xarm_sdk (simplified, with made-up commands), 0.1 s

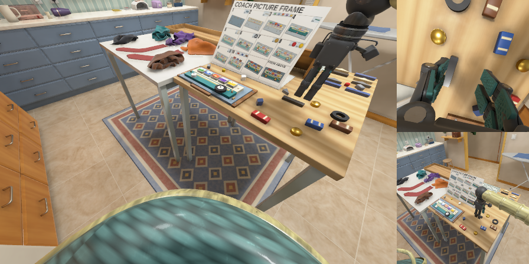R 635 -160 897, 0 1 -100, -93 37 0, 59. Base. Camera 110 30 1135, 62 25 -74, 38 -92 0
arm.set_servo_cartesian([634.7, -160.2, 897.0, 179.7, 0.6, -111.5])
arm.set_gripper_position(448)
base.move(0.0, 0.0, 0.0)

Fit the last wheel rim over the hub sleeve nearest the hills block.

arm.set_servo_cartesian([639.6, -217.2, 897.0, 179.8, -0.2, -110.7])
